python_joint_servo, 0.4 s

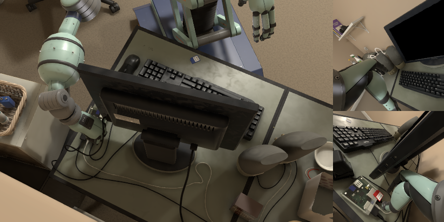R joints 66 57 -47 40 90 -81 -81, 580 -605 70, 1 -22 -98, 58 80 -17, 15, tips 15 25 124, 15 68 125, 7 43 74, -10 40 66. L joints 110 6 -81 94 73 -98 85, 505 -92 329, 0 0 -100, -100 0 0, 96, tips 15 12 123, 21 -106 124, 4 -106 125, -13 -107 122. Torso joints 293. Camera 1006 -490 1240, -34 10 -94, 33 94 -2
right.servo_j([1.147, 1.000, -0.815, 0.706, 1.571, -1.413, -1.418])
right.gripper.move(0.015)
right.move_thumb(0.015, 0.025, 0.124)
right.move_index(0.015, 0.068, 0.125)
right.move_middle(0.007, 0.043, 0.074)
right.move_ring(-0.010, 0.040, 0.066)
left.servo_j([1.925, 0.099, -1.410, 1.635, 1.271, -1.716, 1.490])
left.gripper.move(0.096)
left.move_thumb(0.015, 0.012, 0.123)
left.move_index(0.021, -0.106, 0.124)
left.move_middle(0.004, -0.106, 0.125)
left.move_ring(-0.013, -0.107, 0.122)
torso.move(0.293)

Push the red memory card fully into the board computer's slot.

right.servo_j([1.053, 1.039, -0.767, 0.782, 1.626, -1.322, -1.385])
right.gripper.move(0.016)
right.move_ring(-0.010, 0.040, 0.065)
